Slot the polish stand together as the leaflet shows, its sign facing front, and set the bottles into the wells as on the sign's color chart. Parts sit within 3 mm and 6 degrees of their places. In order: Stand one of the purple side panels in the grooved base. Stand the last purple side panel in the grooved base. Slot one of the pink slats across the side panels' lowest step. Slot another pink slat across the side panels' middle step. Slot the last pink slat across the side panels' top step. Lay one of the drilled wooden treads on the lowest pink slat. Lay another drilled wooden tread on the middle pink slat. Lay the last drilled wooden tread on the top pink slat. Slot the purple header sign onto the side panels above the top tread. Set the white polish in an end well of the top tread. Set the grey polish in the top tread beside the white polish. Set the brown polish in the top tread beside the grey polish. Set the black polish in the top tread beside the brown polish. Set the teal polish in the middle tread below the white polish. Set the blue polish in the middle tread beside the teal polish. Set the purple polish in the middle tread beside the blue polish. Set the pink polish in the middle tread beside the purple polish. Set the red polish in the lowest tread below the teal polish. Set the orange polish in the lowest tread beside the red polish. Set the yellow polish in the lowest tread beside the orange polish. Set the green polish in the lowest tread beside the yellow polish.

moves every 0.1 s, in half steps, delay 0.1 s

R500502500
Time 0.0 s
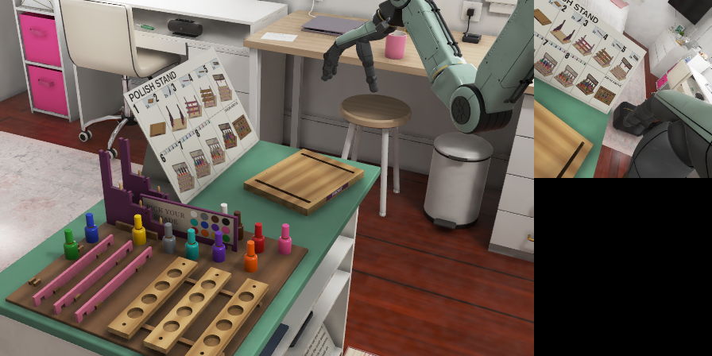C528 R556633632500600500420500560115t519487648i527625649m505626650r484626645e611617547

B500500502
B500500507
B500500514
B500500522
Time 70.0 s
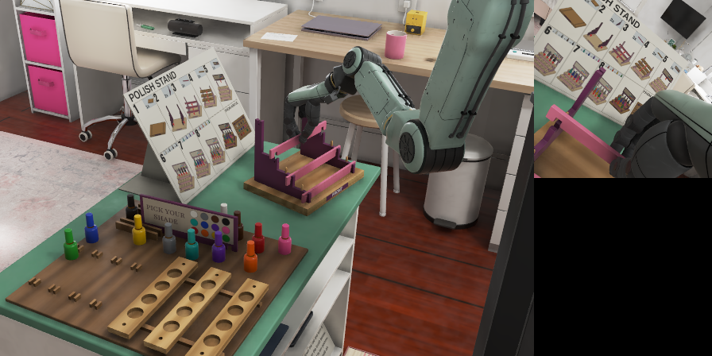C528 R524664613491599508421488560001t520545649i531566650m509565650r487551567e578621511

R500516500
R500514500
R500512500
R500514500
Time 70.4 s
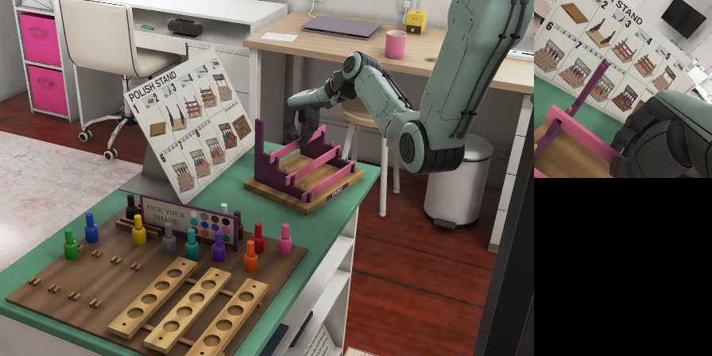C528 R524667613491599508421488560001t520545649i531566650m509565650r487551567e578621511

R502514501
R502510501
hold
hold
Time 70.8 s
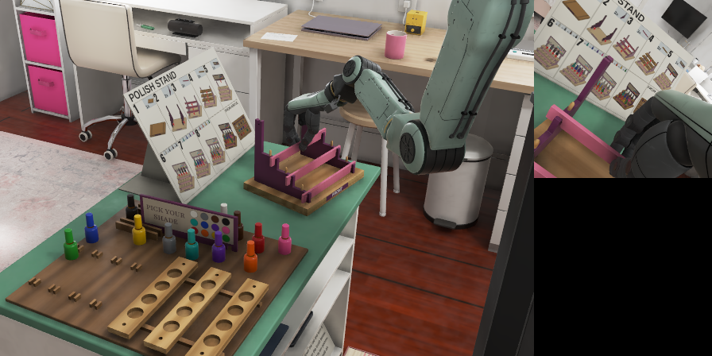C528 R525669613491599508421488560001t520545649i531566650m509565650r487551567e578621511

R498506499
R498510499
R500510500
R500508500t501510497i499496499m499495498
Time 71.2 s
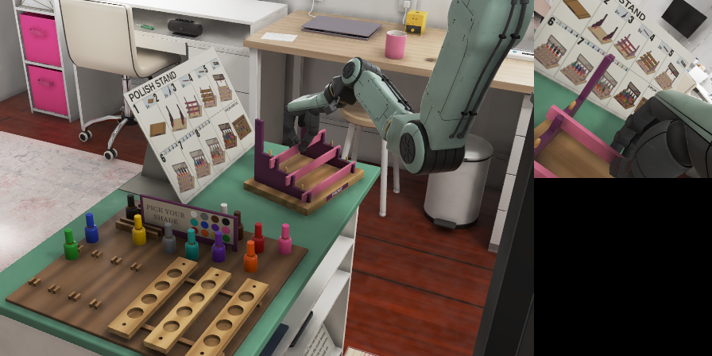C528 R524670613491599508421488560001t520545649i531566650m509565650r487551567e578621511

Rt500503499i500499499m500498499
Rt500499500i500501500m500501500
hold
Rt500499500i500501500m500501500
Rt500499500i500501500m500501500
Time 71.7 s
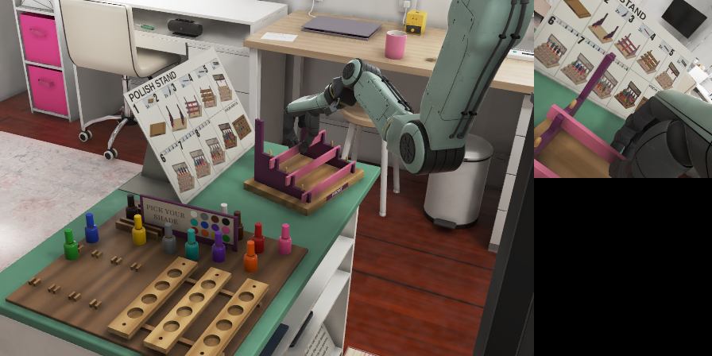C528 R524671613491599508421488560004t520543649i531567650m509566651r487551567e578621511

Rt500497500i500503500m500503500
Rt500496500i500504500m500504500
Rt500497500m500505500r500499503
Rt500499500r500499506
R500500500t500501500r500499506
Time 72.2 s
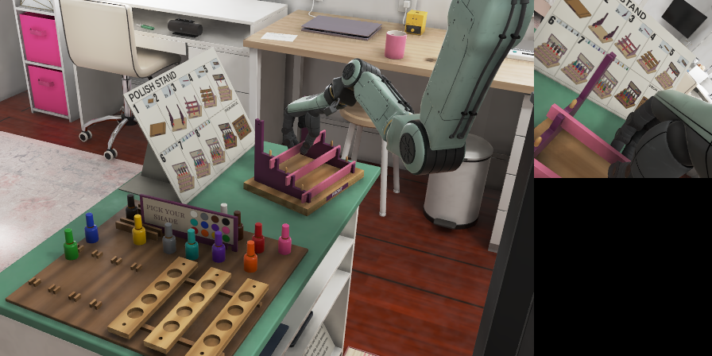C528 R524671613491599508421488560012t519539649i531571650m509571650r487551568e578621511

R500492500m499500499r500499507
R500480500r500499506
R500468500r500498505
R500462500r500499503
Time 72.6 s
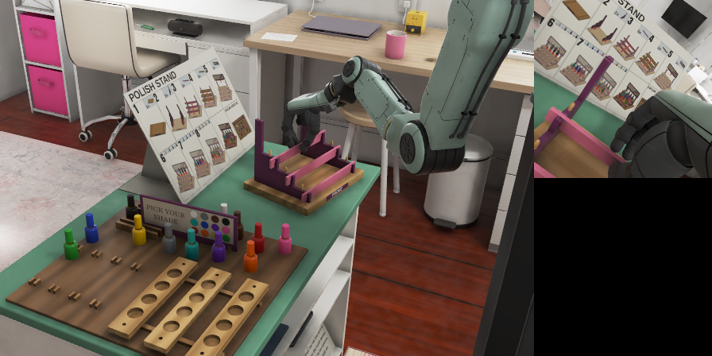C528 R524667613491599508421488560012t519540649i531571650m508572650r487549578e578621511

R500464500
R500472500
R500486500
R500498500
